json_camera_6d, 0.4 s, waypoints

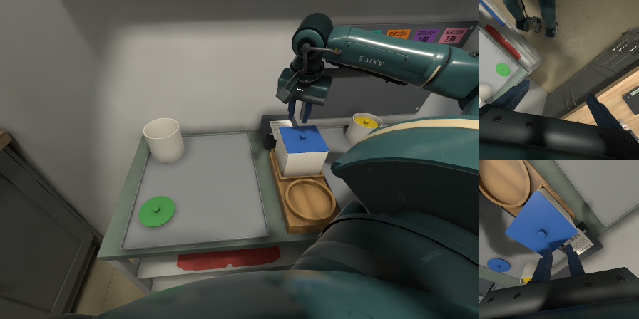R 157 -117 571, 11 53 84, -89 -32 32, 27. L -408 90 47, 0 71 71, -76 46 -46, 110. Base. Head -40 45. Camera 1369, 0 -71 -71
{"right": {"position": [0.157, -0.117, 0.571], "rotation": [-0.442, 0.785, -0.434, -0.890, -0.325, 0.320], "gripper": 0.027}, "left": {"position": [-0.408, 0.090, 0.047], "rotation": [0.646, 0.541, -0.538, -0.763, 0.458, -0.456], "gripper": 0.110}, "base": [0.000, 0.000, 0.000], "head": [-0.702, 0.787]}

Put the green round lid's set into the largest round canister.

{"right": {"position": [0.023, -0.071, 0.527], "rotation": [-0.442, 0.783, -0.439, -0.891, -0.324, 0.319], "gripper": 0.027}, "left": {"position": [-0.408, 0.090, 0.047], "rotation": [0.646, 0.541, -0.538, -0.763, 0.458, -0.456], "gripper": 0.110}, "base": [0.000, 0.000, 0.000], "head": [-0.702, 0.787]}
